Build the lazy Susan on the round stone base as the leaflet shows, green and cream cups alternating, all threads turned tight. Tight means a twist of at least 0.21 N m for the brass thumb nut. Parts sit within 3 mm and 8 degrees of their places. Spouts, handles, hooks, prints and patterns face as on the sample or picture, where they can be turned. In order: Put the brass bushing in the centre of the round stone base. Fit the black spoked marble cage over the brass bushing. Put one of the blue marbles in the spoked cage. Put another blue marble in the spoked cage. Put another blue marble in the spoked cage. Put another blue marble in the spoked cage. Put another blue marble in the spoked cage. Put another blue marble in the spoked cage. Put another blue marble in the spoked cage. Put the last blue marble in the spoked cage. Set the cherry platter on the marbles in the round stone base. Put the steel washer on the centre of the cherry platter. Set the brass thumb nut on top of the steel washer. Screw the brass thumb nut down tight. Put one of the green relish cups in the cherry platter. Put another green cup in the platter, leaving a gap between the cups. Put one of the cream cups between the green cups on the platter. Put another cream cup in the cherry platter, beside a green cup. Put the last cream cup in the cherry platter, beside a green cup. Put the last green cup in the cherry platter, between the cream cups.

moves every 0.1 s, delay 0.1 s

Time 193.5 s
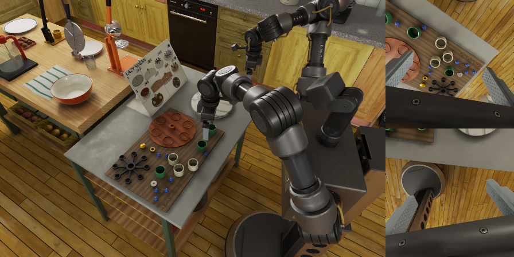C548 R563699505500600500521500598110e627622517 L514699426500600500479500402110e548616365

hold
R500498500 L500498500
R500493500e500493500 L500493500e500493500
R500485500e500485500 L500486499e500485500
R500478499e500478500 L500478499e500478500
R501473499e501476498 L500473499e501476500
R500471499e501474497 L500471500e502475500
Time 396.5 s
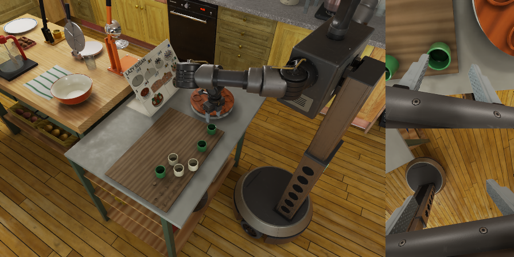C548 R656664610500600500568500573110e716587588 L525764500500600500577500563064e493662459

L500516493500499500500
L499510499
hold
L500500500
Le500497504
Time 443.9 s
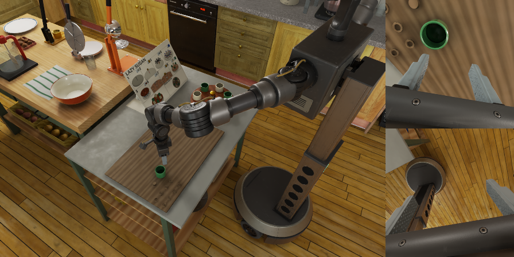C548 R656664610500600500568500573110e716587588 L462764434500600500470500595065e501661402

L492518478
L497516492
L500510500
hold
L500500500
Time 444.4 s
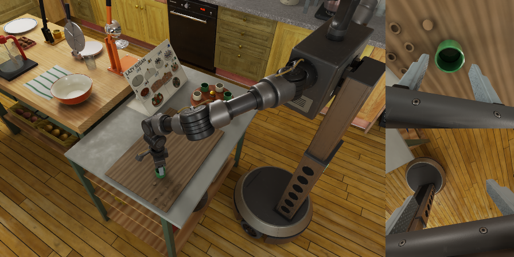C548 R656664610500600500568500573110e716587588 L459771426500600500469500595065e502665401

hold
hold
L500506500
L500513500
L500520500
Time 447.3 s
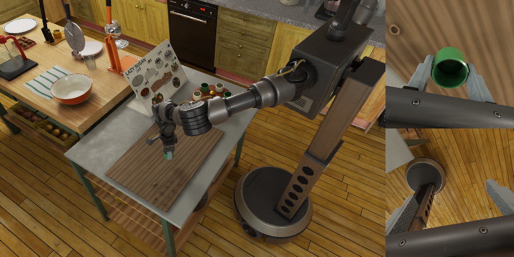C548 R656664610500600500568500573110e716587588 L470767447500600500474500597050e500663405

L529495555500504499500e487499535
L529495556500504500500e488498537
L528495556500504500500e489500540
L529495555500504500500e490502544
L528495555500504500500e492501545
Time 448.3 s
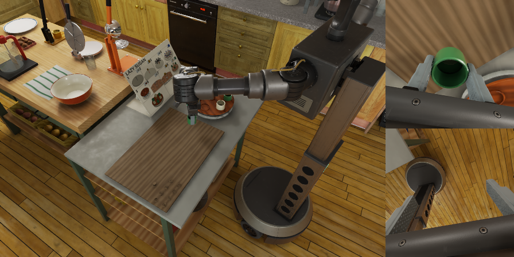C548 R656664610500600500568500573110e716587588 L498763500500600500487500599050e492664445

L528495555501504500500
L528496555501504500500
L528498552500504500500e514500553
L524504544500503500500e515502547
L518510535
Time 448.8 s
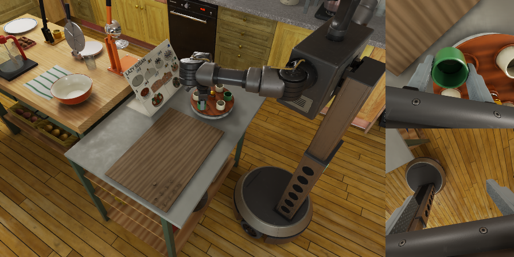C548 R656664610500600500568500573110e716587588 L512761526500600500494500600050e496665472

L510515520
L504516508
L500511500
hold
hold
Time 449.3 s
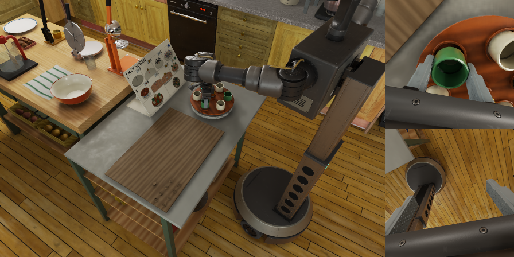C548 R656664610500600500568500573110e716587588 L516767533500600500495500600050e501669482

hold
hold
hold
hold
L499501499
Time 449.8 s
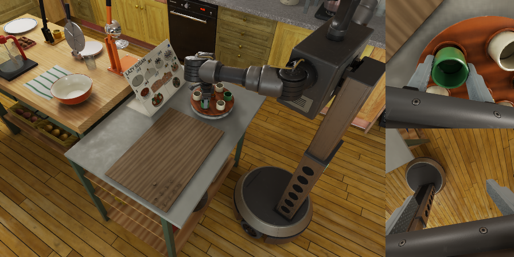C548 R656664610500600500568500573110e716587588 L516767533500600500495500600050e501669482

L499502499
L500504500
L500504500
L500504500
L500504500
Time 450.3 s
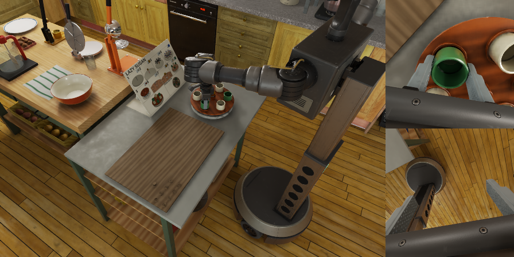C548 R656664610500600500568500573110e716587588 L515769533500600500495500600050e501670482

L500504499
L501505499500500500512
hold
hold
hold
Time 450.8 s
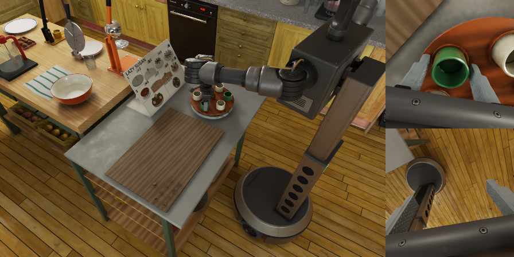C548 R656664610500600500568500573110e716587588 L516771533500600500495500600062e501672482

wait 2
L499491500
L500480500500500500529
L500464500
L501453499
L499445493e493456490
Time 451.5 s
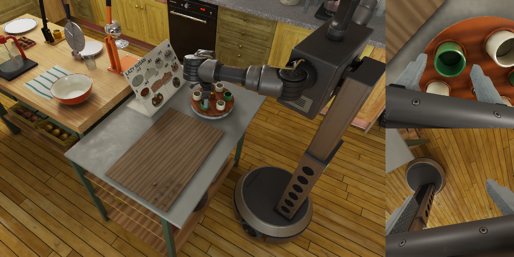C548 R656664610500600500568500573110e716587588 L515761533500600500495500600077e500667481

L499447482e494452484
L498458465e491455470
L498471452e490464459
L497483448
L496489451
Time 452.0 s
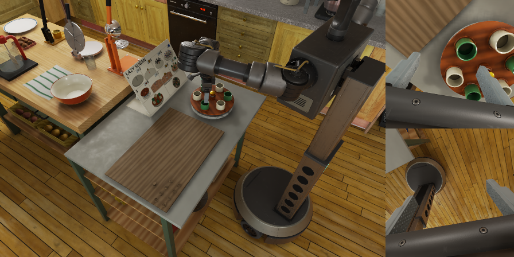C548 R656664610500600500568500573110e716587588 L515741519500600500495500600091e496647470

L497494463
L498496476
L500498489
hold
hold
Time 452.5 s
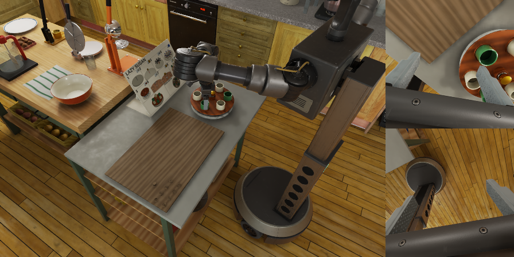C548 R656664610500600500568500573110e716587588 L514738506500600500495500600091e493644454

hold
hold
hold
hold
hold
hold
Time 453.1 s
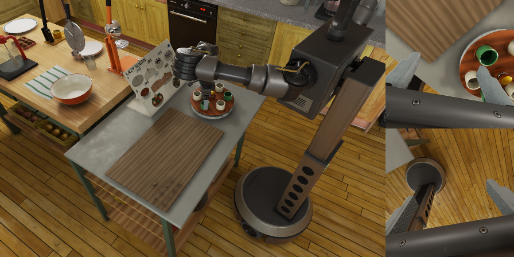C548 R656664610500600500568500573110e716587588 L514738506500600500495500600091e493644455

hold
hold
hold
hold
hold
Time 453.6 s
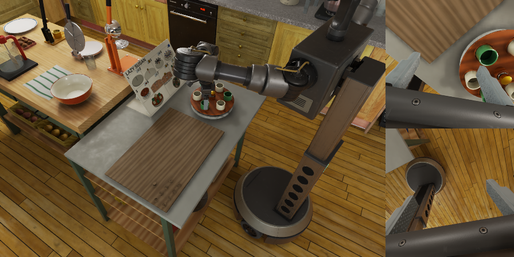C548 R656664610500600500568500573110e716587588 L514738506500600500495500600091e493644455

hold
hold
hold
hold
hold
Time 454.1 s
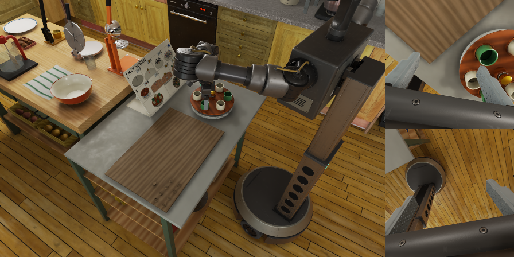C548 R656664610500600500568500573110e716587588 L514738506500600500495500600091e493644455

done
